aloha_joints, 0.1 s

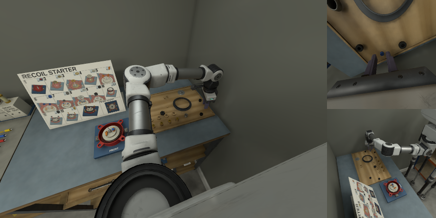R joints 2 100 100 91 78 74 -163, 617 -425 44, -3 -10 -99, 95 -30 0, 26. Torso joints 644. Base. Camera 243 -25 572, 61 -21 -76, -32 -95 0
[0.032, 1.746, 1.743, 1.583, 1.367, 1.298, -2.848, 0.24, 0.644, 0.000, 0.000, 0.000]

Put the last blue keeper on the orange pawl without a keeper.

[0.040, 1.737, 1.752, 1.574, 1.373, 1.292, -2.846, 0.24, 0.644, 0.000, 0.000, 0.000]
